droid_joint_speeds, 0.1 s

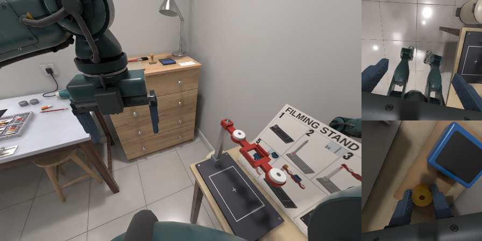R joints -63 105 13 65 -55 49 -83, 337 -650 801, 1 0 -100, 82 -57 0, 31. L joints 106 24 -77 109 -69 103 -90, 349 45 1126, 0 0 -100, 0 -100 0, 110. Torso joints 399. Base. Camera 112 -19 1336, 75 -17 -64, -22 -97 0

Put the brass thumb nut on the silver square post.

[0.90, -0.19, -0.46, 0.37, -0.53, 0.21, 0.35, 1.00, 0.00, 0.01, 0.01, 0.02, 0.01, 0.00, 0.01, 0.00, 0.001, 0.000, 0.000, 0.00]
